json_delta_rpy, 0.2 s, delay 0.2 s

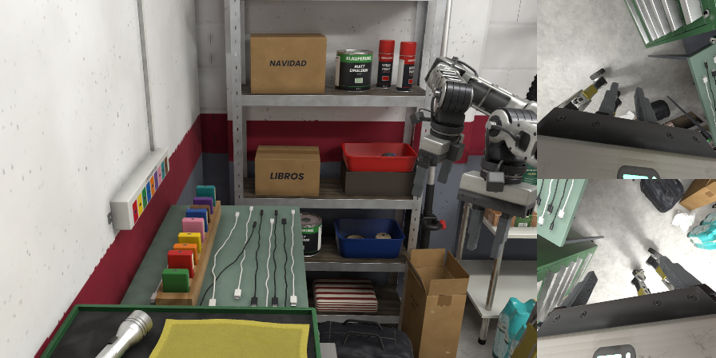R 353 -148 297, 10 -10 -99, -70 -71 0, 110. L 352 149 298, 10 10 -99, 71 -70 0, 30. Base. Camera 724 891 703, 0 -93 -35, -100 0 0

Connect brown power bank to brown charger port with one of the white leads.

{"left": {"position": {"x": 0.1, "y": 0.3, "z": 0.0}, "rotation": {"roll": 0.0, "pitch": 0.0, "yaw": -0.5}}, "base": {"forward": -1.1, "left": 0.0, "turn_left": -6.8}}
